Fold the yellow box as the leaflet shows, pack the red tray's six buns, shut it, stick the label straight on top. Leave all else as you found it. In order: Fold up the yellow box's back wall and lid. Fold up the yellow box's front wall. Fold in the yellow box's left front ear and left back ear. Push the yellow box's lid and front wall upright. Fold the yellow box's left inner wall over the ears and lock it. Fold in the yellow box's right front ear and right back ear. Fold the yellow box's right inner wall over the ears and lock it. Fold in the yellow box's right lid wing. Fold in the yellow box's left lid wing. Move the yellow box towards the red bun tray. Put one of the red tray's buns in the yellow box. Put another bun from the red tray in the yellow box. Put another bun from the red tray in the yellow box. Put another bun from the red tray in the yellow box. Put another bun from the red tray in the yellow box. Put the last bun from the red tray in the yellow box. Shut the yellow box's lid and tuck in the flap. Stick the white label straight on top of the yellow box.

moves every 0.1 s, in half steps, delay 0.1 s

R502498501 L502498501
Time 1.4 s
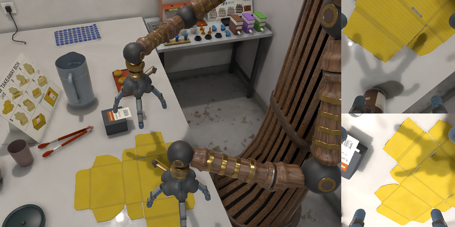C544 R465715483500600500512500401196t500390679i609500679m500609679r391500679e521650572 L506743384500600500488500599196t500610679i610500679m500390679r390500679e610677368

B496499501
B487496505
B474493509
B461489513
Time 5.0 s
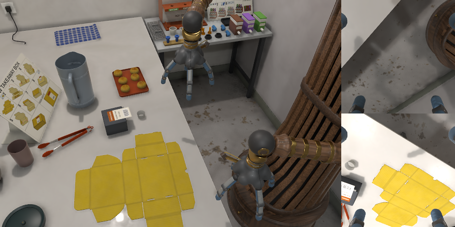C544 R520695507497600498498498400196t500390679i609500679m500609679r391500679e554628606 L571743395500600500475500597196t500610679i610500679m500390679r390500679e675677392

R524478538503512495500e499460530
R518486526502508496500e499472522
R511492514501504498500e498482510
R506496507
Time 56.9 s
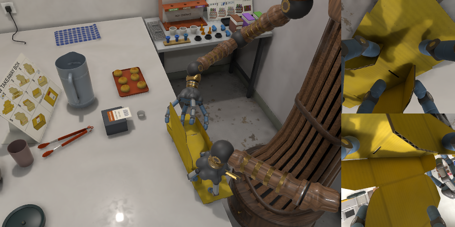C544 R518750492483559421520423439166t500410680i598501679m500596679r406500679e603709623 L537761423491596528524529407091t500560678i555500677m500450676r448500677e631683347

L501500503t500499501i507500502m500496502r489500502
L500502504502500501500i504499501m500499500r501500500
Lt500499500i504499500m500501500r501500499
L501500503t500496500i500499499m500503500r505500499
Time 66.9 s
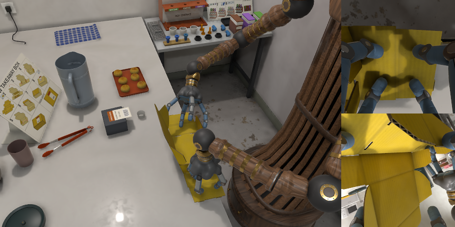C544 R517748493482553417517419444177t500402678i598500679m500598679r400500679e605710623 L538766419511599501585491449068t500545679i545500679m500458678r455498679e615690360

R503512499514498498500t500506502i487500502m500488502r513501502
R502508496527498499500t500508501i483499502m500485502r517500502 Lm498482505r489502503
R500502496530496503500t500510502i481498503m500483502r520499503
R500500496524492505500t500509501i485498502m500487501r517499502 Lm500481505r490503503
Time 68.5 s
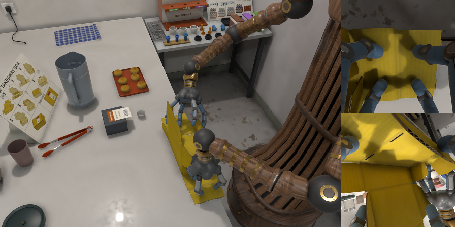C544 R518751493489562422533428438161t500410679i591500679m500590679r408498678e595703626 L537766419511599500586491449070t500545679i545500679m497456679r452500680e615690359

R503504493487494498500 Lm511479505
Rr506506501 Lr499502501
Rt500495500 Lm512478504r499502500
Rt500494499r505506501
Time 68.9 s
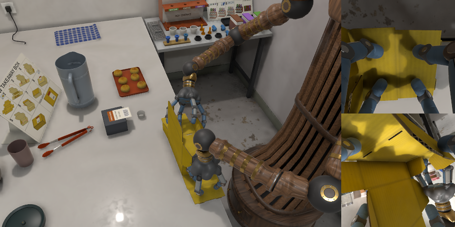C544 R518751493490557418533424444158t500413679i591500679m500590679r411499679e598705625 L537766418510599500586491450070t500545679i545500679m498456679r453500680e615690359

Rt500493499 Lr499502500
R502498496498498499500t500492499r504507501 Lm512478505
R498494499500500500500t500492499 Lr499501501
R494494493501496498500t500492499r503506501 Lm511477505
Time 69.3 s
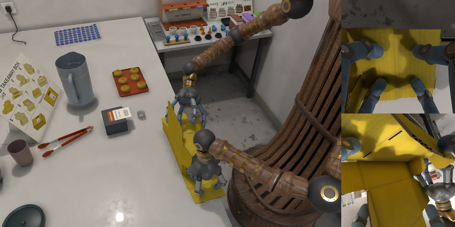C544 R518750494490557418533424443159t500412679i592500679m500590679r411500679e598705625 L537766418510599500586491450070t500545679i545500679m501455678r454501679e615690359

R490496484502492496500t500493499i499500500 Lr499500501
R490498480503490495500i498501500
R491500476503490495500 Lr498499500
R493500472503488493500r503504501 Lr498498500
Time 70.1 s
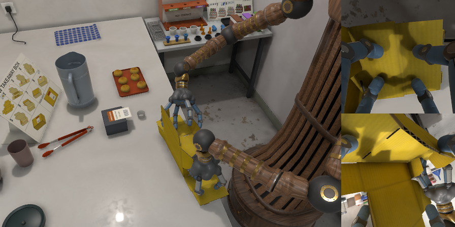C544 R513750489500560420534425443162t500409679i591500679m500590679r409501678e586702621 L537766419511599501586491450070t500545679i545500679m505456678r454501679e615690359

Ri498502500r505503501 Lm502476506
Rr505502501 Lm501476506r500498500
Lm500476506
R507508490 Lr501498500
R504508497499498497500t500494499r505502502 Lm499475506r501499500
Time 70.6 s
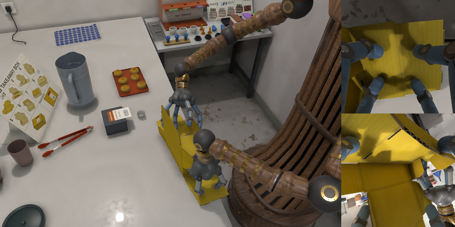C544 R513750489499561421534425443160t500411679i591501679m500590679r409501678e586702621 L537766419511599501586491450070t500545679i545500679m505455679r454499679e615690359

R500510504500500500500i499500500r505501502e502500501 Lm498475506
R511510505500504500500t500493499e512502508 Lm497475506
R526508506499508497500t500491499 Lm496475506
R536506504500510496500r506500501 Lm495475506r501500500
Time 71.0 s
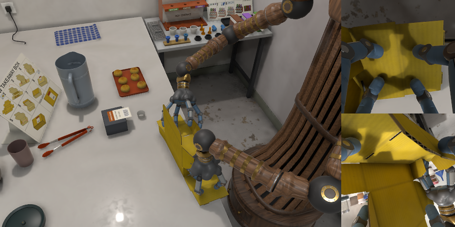C544 R514751491495560420533426442158t500413679i591502679m500590679r408502679e588702622 L537766419511599501586491449071t500545679i545500679m504455679r454499679e616690359

R537506502502510496500t500490499i499498500r506499501 Lm495475505r501501500
R535508501502508496500t500489499 Lm495476505r500501500
R533508500500508496500i499498500 Lr500501500
R527508499500506496500t500489499i500499500r506499501
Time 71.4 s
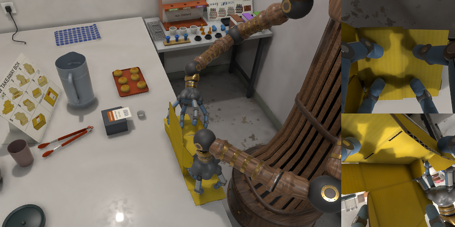C544 R521751492489560421528426439159t500412679i590500679m500590679r409501679e596704626 L537766419511599502585492449073t500545679i545500679m500452679r455499679e616690359

R521508499502504496500t500488498 Lm497479505
R512506497512504497500t500487498 Lm498480505
R507502494524506496500r505500501 Lm498481505
R505498494530506497500t500488498 Lm499482505
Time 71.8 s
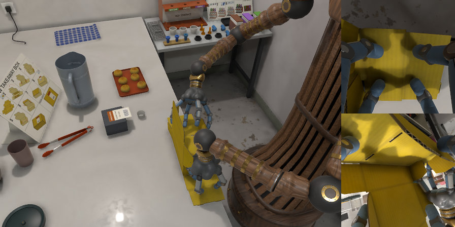C544 R524751492484565425525429434163t500408679i590500679m500590679r410501679e600705627 L537766419510599502585492449074t500545679i545500679m499451679r455500679e616690359

R503498493528506498500t500493498 Lm499483505
R503498493519504498500t500503500 Lm499483505
Rt500509501r505499501 Lm500484505
Rt500509502r505499501
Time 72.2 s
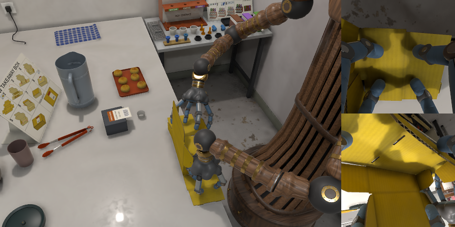C544 R524750492481576437521441422170t500401677i590500679m500590679r409500679e593703624 L537766419510599502585492449074t500545679i545500679m499452679r455500679e616690359

Rt500506501 Lm500485505
R502502496
R496502489 Lm500486505
R491502482499496497500 Lm501487504
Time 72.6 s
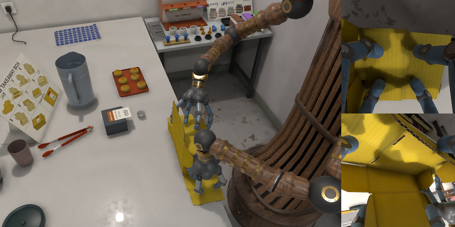C544 R524750492481576438521441422162t500409679i590500679m500590679r409500679e592703624 L537766419510599502585492449074t500545679i545500679m499452679r455500679e616690359

R488502479 Lm501487504
R489502477501494498500 Li500499500m502487504
R491502476501494498500i500502500
R494502475499494497500r504503501 Lm505485505
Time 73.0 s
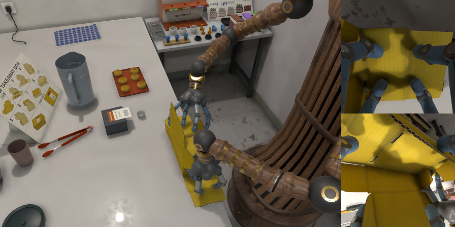C544 R521750488483576437523441423162t500409679i591499679m500590679r410497679e588703622 L537766419510599501586492449070t500545679i545500679m496455679r455500679e616690359

R500502480
Rr505505501 Lm507483505
Lm508482505
Ri500499500r506506501 Lr499499500
R503502493499496497500r507507501 Li500501500m509481505
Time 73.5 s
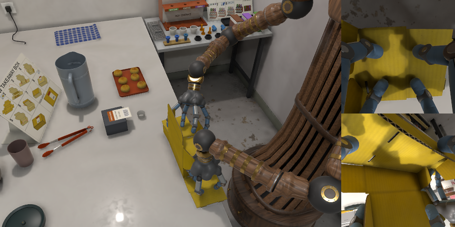C544 R520750486483575436523440423162t500409679i591500679m500590679r408497678e586703620 L537766419510599501586491450069t500545679i545499679m496457678r455500679e616690359

R501500498490490498500 Lm510480505
R499500506480484500500r507508501 Lm511480505r499500500
R498500510476482500500i500501500 Lm511479505
R496498509473482501500r506507502 Lm510479505
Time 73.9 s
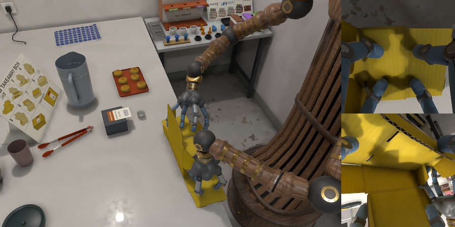C544 R520750487486570430526434429162t500409679i591500679m500590679r409499678e589703622 L537766418510599501586492450069t500545679i545500679m498457678r455500679e616690359

R496498509472484502500
R496498509475486501500i499499500 Lm507479505
R497504505484488501500 Lm505478505
R499510502492492503500i498498500r504506500 L505516503m504479505
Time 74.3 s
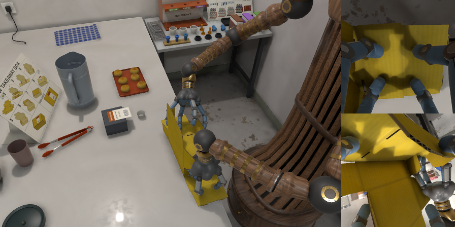C544 R518749489494555417532422446160t500411679i592501679m500591679r411500680e595705623 L537766419510599501586492450070t500545679i545500679m503456678r455500679e616690359

L508500502495500496500m503478505
R503504495t500494500r502506499 L512484497494498499500m502478505
Rt500492500i498498501 L517482484496496500500e506488487
Rt500490500r499506500 L520490472500496500500m500494500e517490482
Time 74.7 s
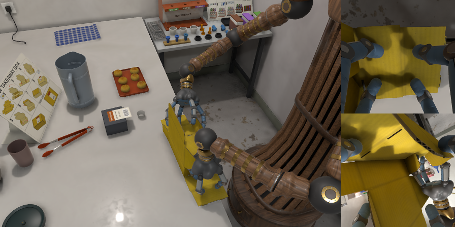C544 R518750490496553415534421449156t500415679i592501679m500591679r413500680e595706623 L538764418510600499586491451084t500545679i545500679m505442683r455500679e616690358

Rt500488500i497498501r499505500 L514502476503496499500m499503499
Rt500487499r499505500 L509516485m498508498
Rt500486498r499505499 L505524494m497515497
Rt500485498r499504499 L504526497m496516497
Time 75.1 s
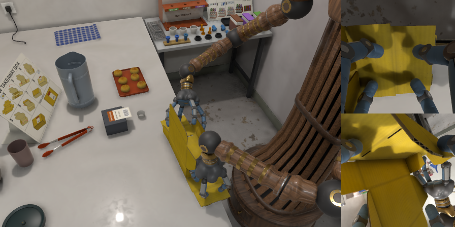C544 R518750489496552415535421450156t500415680i591499679m500591679r411501680e595706622 L541765414510600500588492453087t500545679i545500679m505438682r455500679e620689356

Rt500484497i498500500 L504524497m495517497
Rt500484497 Lm494515498
L504516495m494512499
Rt500484497i498501500r502501500 Lm493509500
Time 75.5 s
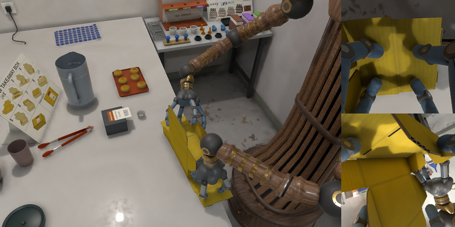C544 R518750489496552415535421450158t500413680i591499679m500591679r408502679e595707622 L541766414507600501588494452073t500545679i545500679m506453678r455500678e622691356

Rt500483497 Lm492505501
Ri498502500 Lm492502502r498501502
Rt500482496r502500500 Lm493499502
R500504504500502500500t500482496 Lm494496503r497502503
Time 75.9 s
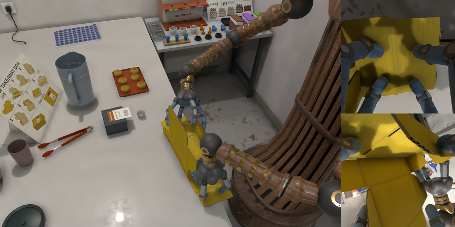C544 R518750489496552415535421450159t500412679i591499679m500591679r409502679e595707622 L541767414508600500588493452063t500545679i545500679m501462677r456499677e622690356

R506506505500506500500t500481496i498502500 L497512496500504496500m494494503
R515506505500510500500t500481496r502500500e524502511 L490512493500510496500m495493503r496503503
R522508506501514498500i498503500 L488512492501512494500m495491503
R520508505501514498500t500481496 L488512492502510492500m496489503r494503503
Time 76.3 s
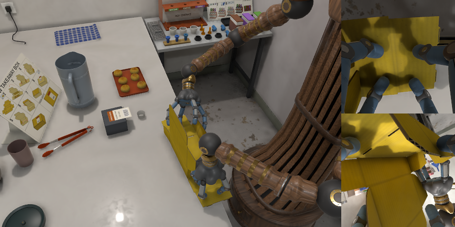C544 R520750490493552415534421449160t500411679i590499679m500591679r409501679e598707623 L540767413508600499586493449063t500545679i545500679m498463677r458499678e620689356

R512508503t500480496 L489510495502504481500m498488503r493503503
R506508501499504497500t500480496 L489506495504500469500m498487504r492503503
Rr503501501 L489506495507498461500m499486504r491504503
Rt500479496i499502500 L491506496507498461500m499485504
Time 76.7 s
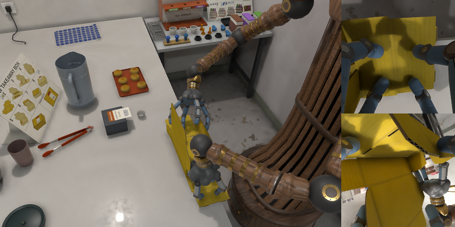C544 R522750490488552415531421447160t500411678i590500679m500591679r408500678e602707625 L537766412519598501581485444065t500545679i545500679m498461677r458498678e613687359

Rr504501501 L494506499505498465500m499484504r489504503e438484542
L496508498504498473500m499483504r488504503e444478533
Rt500478496i499502500r506501501 L498508499501498483500m500482505r488504504e466484521
Rr507500501 L503510499502498492500m500481505r488503504e484494510
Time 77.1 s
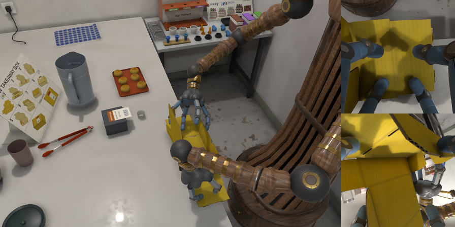C544 R522750490488552416531421447160t500411679i590500679m500591679r406500679e602707625 L535764412539592505577470443065t500545679i545500679m498460677r458501678e601682365

L508514502500498504500m500480505r489501503e504494491
Rt500478496r508501501 L511518501497498516500m501479505r488501503e525498476
Ri500502500 L515520501495500524500m501478505r488500503
R499510502r505501500 L516520503495500529500m500477505
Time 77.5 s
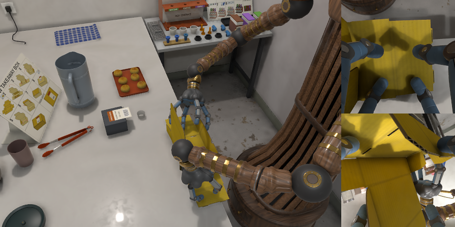C544 R522750490487552416531421447161t500410679i590500679m500591679r410500679e602707625 L536765412534594504579474444066t500545679i545500679m499459677r457502678e602680362

Ri500501500 L516522503494500531500r488499503
Rr502501500 L516522503493500528500m501478505
Rt500478495r501502500 L510520502497500516500m501478505r489500503
Rr500502500 Lm502479506r491501503
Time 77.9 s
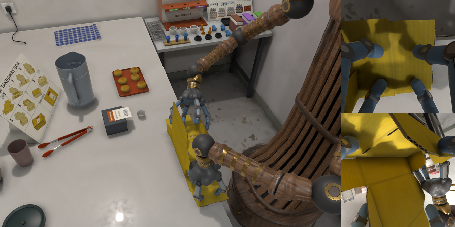C544 R522750490487552416531421447161t500410679i590501679m500591679r413499679e603707625 L538766412510600499583491445070t500545679i545500679m498455678r453500679e615683354

Rr499502500 Lm503481505
Ri500499500r499503500 Lm504482505r494502502
Rt500490498i498499500m500498500r501502500 Lr496503502
R501512498500498496500t500499500i494499501m500495501r506501501 Lm504483505r497503501
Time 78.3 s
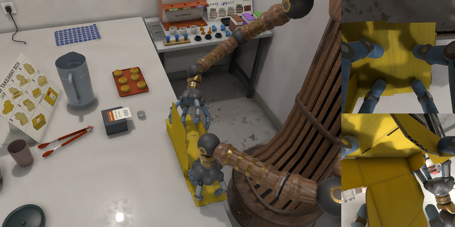C544 R522750490487552416530421447162t500409679i590501679m500591679r411499679e603707625 L537766412506600498583494445073t500545679i545500679m498452679r450499680e617683353

R499512497501500494500t500507501i485499501m500486501r516501501 Lm505484505r498503501
R498510495502500492500t500516501i472499500m500474500r528500500 Lr499503501
R499508493502500492500t500523500i462498498m500464498r539499497 Lm505484505
R498504495503500493500t500516499i473499498m500477498r528499498 Lm505485504r500502500
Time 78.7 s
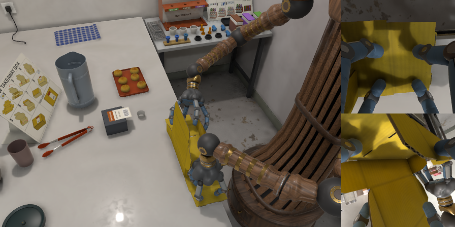C544 R521751490488554417528421445141t500417680i580501679m500578680r420501679e601707625 L537766412506600499583494445073t500545679i545500679m499453679r450500680e618683353

R499504497503500493500t500490499i514499499m500518500r487497500 L507518503m505485504r500502500
Rt500480499i523500498m500531500r478498499 Lr501502500
R502500496501498498500i528500498m500528500r473499499 Lm506486504r501501499
Ri513500499r481499498 Lr502501499
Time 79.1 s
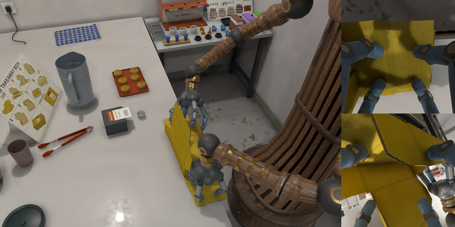C544 R521752490489555417525421444135t500420679i579500679m500575680r420500679e599707625 L537766412506600499583495445073t500545679i545500679m499453679r452501680e618683353

Rt500492500i501500500 Lm506487504
Rt500492500i495500501r498502499 Lr502499500
Rt500490500i495500501r502503500 Lm506488504r502498500
Ri495500501r505503501
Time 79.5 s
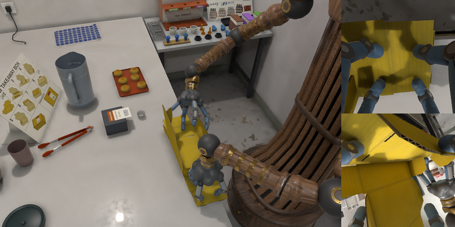C544 R521751490489556418525422443149t500418679i592500678m500587679r401497677e599706624 L537766412505600499584495445073t500545679i545500679m499453679r453502679e618683353

Rt500493499i497500500m500499500r503503501
Rt500499500i492500501m500492501r511503503 Lm507489504
Rt500506500i485500501m500485501r518502503
Rt500510500i480500501m500480500r524502503 Lm507490504
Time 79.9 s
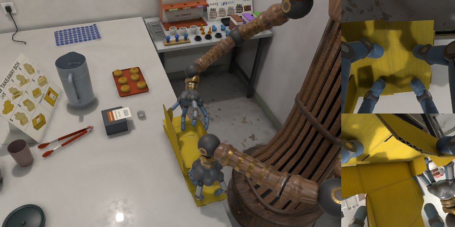C544 R521751490489556418525422443148t500418679i588500679m500585679r404498678e599706624 L537766412505600500584495445073t500545679i545500679m499453679r455500679e618684353

Rt500508500i485500501m500487500r518501502
Rt500490500i509500499m500513499r498501499
Ri516500499r493501499 Lm505488504
R504500497i517500498r491501498
